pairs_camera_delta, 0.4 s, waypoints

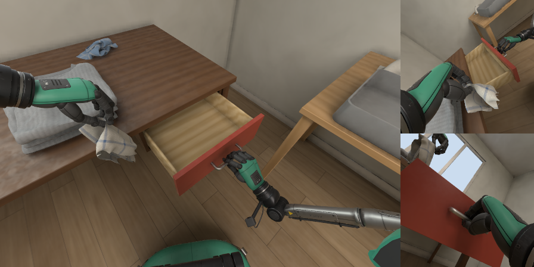R 97 99 606, -59 -33 73, -24 -80 -55, 0, tips 16 40 123, 20 50 125, 3 46 124, -12 52 120, -28 55 109. L -230 -29 395, 10 51 85, -76 60 -26, 0, tips 15 -41 123, 21 -55 125, 5 -53 124, -13 -49 122, -28 -51 109. Base. Head -8 42. Camera 1236, 3 -61 -79

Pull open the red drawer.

R: position x=+7 y=+7 z=-6 rotation rx=-0.3 ry=-0.2 rz=+0.2 thumb thumb_x=+5 thumb_y=+33 thumb_z=-19 index index_x=-1 index_y=-21 index_z=-11 middle middle_x=+2 middle_y=-6 middle_z=-4 ring ring_x=+0 ring_y=-2 ring_z=-1 little little_x=+1 little_y=-4 little_z=-1 | L: position x=+0 y=+0 z=+0 thumb thumb_x=+1 thumb_y=-12 thumb_z=-5 index index_x=-1 index_y=+9 index_z=-3 middle middle_x=+0 middle_y=+3 middle_z=-1 ring ring_x=+0 ring_y=+0 ring_z=+0 little little_x=+0 little_y=+0 little_z=+0 | base forward=+0 left=+0 turn_left=+0.0
